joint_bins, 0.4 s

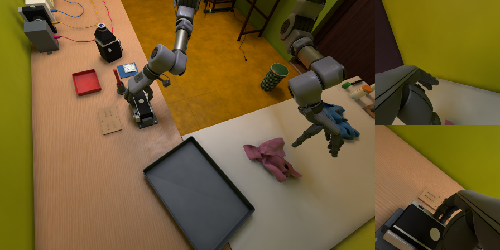R joints -4 2 82 -35 -62 73, 416 -377 82, 1 -2 -100, 50 -87 2, 59, tips 14 8 124, 24 82 125, 5 82 125, -12 43 56, -28 40 51. L joints 12 -3 92 133 71 -90, 583 275 210, 49 10 -87, -16 -97 -20, 96, tips 15 12 123, 26 -105 124, 5 -106 125, -16 -106 122, -40 -102 103. Torso joints 656. Base. Camera 845 -187 694, -49 4 -87, -12 99 11

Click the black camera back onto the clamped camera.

118 127 154 124 123 127 219 129 123 128 129 137 128 128 136 128 128 127 134 128 127 133 128 128 128 128 128 128 255 128 128 128 128 128 128 128 128 128 128 128 128 128 128 128 128 128 128 128
